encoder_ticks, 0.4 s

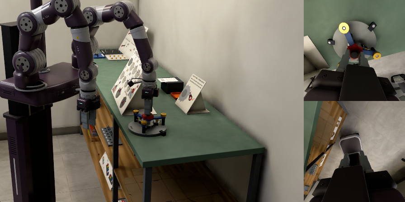R joints -15 9 40 121 2 11 16, 304 -123 118, 0 1 -100, -5 -100 -1, 34. L joints 2 20 44 92 0 24 12, 417 200 96, 0 0 -100, 24 -97 0, 31. Torso joints 793. Base. Camera 1165 -1319 756, -41 85 -34, 89 45 4
1879,2150,2501,3419,2070,2169,2229,34,2068,2278,2548,3091,2047,2319,2184,31,793,0,0,2048

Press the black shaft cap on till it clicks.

1879,2151,2501,3419,2070,2169,2229,34,2067,2266,2543,3097,2047,2331,2185,31,793,0,0,2048
